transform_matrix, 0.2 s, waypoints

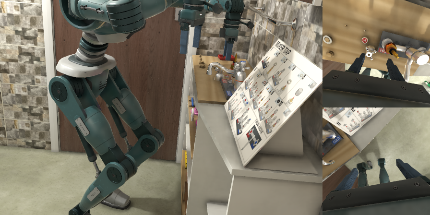R 397 -125 969, 0 0 -100, 0 -100 0, 110. L 439 259 871, 0 0 -100, 37 -93 0, 62. Base. Camera 751 -1168 1204, -36 85 -38, 91 41 7
right matrix: 1.000 0.000 0.000 0.397 0.000 -1.000 0.000 -0.125 0.000 0.000 -1.000 0.969; gripper: 0.110
left matrix: 0.928 0.372 -0.001 0.439 0.372 -0.928 -0.002 0.259 -0.002 0.001 -1.000 0.871; gripper: 0.062
base: 0.000 0.000 0.000

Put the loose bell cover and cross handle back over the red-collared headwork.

left matrix: 0.854 0.520 0.000 0.435 0.520 -0.854 -0.002 0.261 -0.001 0.002 -1.000 0.868
